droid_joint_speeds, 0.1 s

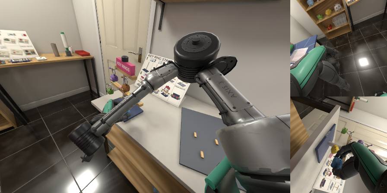R joints 129 18 -126 121 50 -109 64, 497 -167 897, 19 -90 -39, 98 21 -1, 29, tips 15 24 124, 23 68 126, 6 68 125, -10 42 57, -22 41 52. L joints 96 141 -39 127 115 -85 35, 253 463 1117, 11 -17 -98, -82 -57 1, 96, tips 15 12 123, 21 -106 124, 4 -106 125, -13 -107 122, -28 -104 102. Torso joints 162. Base. Head -31 23. Camera 184 -47 1220, 68 -48 -56, -50 -86 12

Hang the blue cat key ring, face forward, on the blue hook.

[-0.01, 0.06, -0.15, 0.00, -0.13, 0.05, -0.04, 0.85, 0.000, 0.000, 0.000, 0.000, 0.000, 0.000, 0.000, 0.000, 0.000, 0.000, 0.000, 0.000, 0.000, 0.000, 0.000, 0.00, 0.00, -0.01, 0.00, 0.00, 0.00, 0.00, 0.00, 0.000, 0.000, 0.000, 0.000, 0.000, 0.000, 0.000, 0.000, 0.000, 0.000, 0.000, 0.000, 0.000, 0.000, 0.000, 0.000, 0.000, 0.000, 0.00, 0.00, 0.00]
